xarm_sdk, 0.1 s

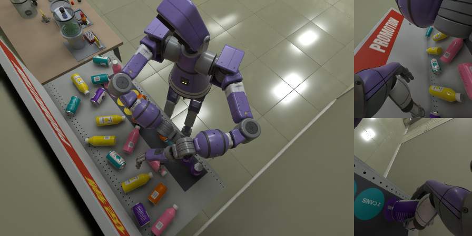R 385 185 84, 46 38 -80, -63 77 1, 50, tips 16 12 125, 21 78 125, 4 78 125, -12 74 122. L 564 62 240, 52 -4 -85, -12 99 -12, 77, tips 15 -1 125, 21 -93 126, 4 -93 126, -13 -93 121. Base. Camera 730 201 1214, -41 -12 -90, -43 90 7
right.set_servo_cartesian([385.1, 184.9, 83.5, 179.5, 36.5, -141.0])
right.set_gripper_position(447)
right.move_thumb(16.2, 12.4, 124.5)
right.move_index(21.2, 77.6, 125.4)
right.move_middle(3.9, 78.2, 125.3)
right.move_ring(-12.3, 73.9, 121.5)
left.set_servo_cartesian([564.2, 61.9, 239.9, -171.8, 30.6, -169.0])
left.set_gripper_position(685)
left.move_thumb(15.3, -0.6, 124.7)
left.move_index(20.9, -92.6, 125.6)
left.move_middle(4.0, -93.4, 125.7)
left.move_ring(-12.8, -93.0, 121.2)
base.move(0.0, 0.0, 0.0)

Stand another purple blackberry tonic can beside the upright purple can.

right.set_servo_cartesian([383.7, 192.0, 72.0, 180.2, 37.1, -139.4])
right.set_gripper_position(315)
right.move_thumb(16.5, 42.6, 118.3)
right.move_index(21.0, 60.6, 122.2)
right.move_middle(4.0, 67.8, 123.4)
right.move_ring(-12.5, 70.4, 121.0)
left.set_servo_cartesian([564.1, 61.8, 239.6, -171.8, 30.5, -169.0])
left.move_thumb(15.4, 0.0, 124.7)
left.move_index(20.7, -93.4, 125.6)
left.move_middle(4.0, -94.3, 125.7)
